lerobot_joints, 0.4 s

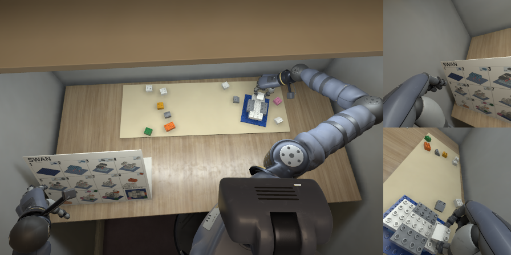R joints 85 111 -115 92 133 -42 -76, 299 -586 87, 0 0 -100, 88 48 0, 16, tips 15 24 124, 15 65 125, 7 45 63, -10 43 55, -22 42 51. L joints 60 64 -33 119 65 -95 41, 503 313 340, 0 0 -100, -100 0 0, 96, tips 15 12 123, 21 -106 124, 4 -106 125, -13 -107 122, -28 -104 102. Torso joints 735. Camera 167 85 1098, 24 -29 -93, -74 -68 2
{"right_j1.pos": 85.1, "right_j2.pos": 111.0, "right_j3.pos": -114.9, "right_j4.pos": 92.0, "right_j5.pos": 132.7, "right_j6.pos": -42.3, "right_j7.pos": -75.7, "right_grip.pos": 16, "right_thumb_x.pos": 15.4, "right_thumb_y.pos": 24.2, "right_thumb_z.pos": 124.4, "right_index_x.pos": 15.4, "right_index_y.pos": 64.9, "right_index_z.pos": 125.5, "right_middle_x.pos": 6.7, "right_middle_y.pos": 45.0, "right_middle_z.pos": 63.0, "right_ring_x.pos": -10.1, "right_ring_y.pos": 43.3, "right_ring_z.pos": 55.4, "right_little_x.pos": -21.9, "right_little_y.pos": 41.8, "right_little_z.pos": 50.7, "left_j1.pos": 60.1, "left_j2.pos": 64.0, "left_j3.pos": -33.5, "left_j4.pos": 119.3, "left_j5.pos": 65.4, "left_j6.pos": -94.9, "left_j7.pos": 40.7, "left_grip.pos": 100, "left_thumb_x.pos": 15.0, "left_thumb_y.pos": 12.0, "left_thumb_z.pos": 123.1, "left_index_x.pos": 21.1, "left_index_y.pos": -105.6, "left_index_z.pos": 124.2, "left_middle_x.pos": 4.0, "left_middle_y.pos": -106.2, "left_middle_z.pos": 125.3, "left_ring_x.pos": -12.6, "left_ring_y.pos": -106.9, "left_ring_z.pos": 121.5, "left_little_x.pos": -28.2, "left_little_y.pos": -104.4, "left_little_z.pos": 102.2, "t1.pos": 734.7}

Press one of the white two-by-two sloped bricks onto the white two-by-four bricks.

{"right_j1.pos": 85.2, "right_j2.pos": 110.0, "right_j3.pos": -116.6, "right_j4.pos": 91.8, "right_j5.pos": 132.8, "right_j6.pos": -39.9, "right_j7.pos": -75.8, "right_grip.pos": 0, "right_thumb_x.pos": 17.8, "right_thumb_y.pos": 46.3, "right_thumb_z.pos": 118.4, "right_index_x.pos": 18.7, "right_index_y.pos": 44.1, "right_index_z.pos": 118.5, "right_middle_x.pos": 6.7, "right_middle_y.pos": 45.1, "right_middle_z.pos": 63.0, "right_ring_x.pos": -10.4, "right_ring_y.pos": 42.7, "right_ring_z.pos": 55.5, "right_little_x.pos": -21.3, "right_little_y.pos": 41.1, "right_little_z.pos": 50.9, "left_j1.pos": 60.1, "left_j2.pos": 64.0, "left_j3.pos": -33.5, "left_j4.pos": 119.3, "left_j5.pos": 65.4, "left_j6.pos": -94.9, "left_j7.pos": 40.8, "left_grip.pos": 100, "left_thumb_x.pos": 15.0, "left_thumb_y.pos": 12.0, "left_thumb_z.pos": 123.1, "left_index_x.pos": 21.1, "left_index_y.pos": -105.6, "left_index_z.pos": 124.2, "left_middle_x.pos": 4.0, "left_middle_y.pos": -106.2, "left_middle_z.pos": 125.3, "left_ring_x.pos": -12.6, "left_ring_y.pos": -106.9, "left_ring_z.pos": 121.5, "left_little_x.pos": -28.2, "left_little_y.pos": -104.4, "left_little_z.pos": 102.2, "t1.pos": 734.7}
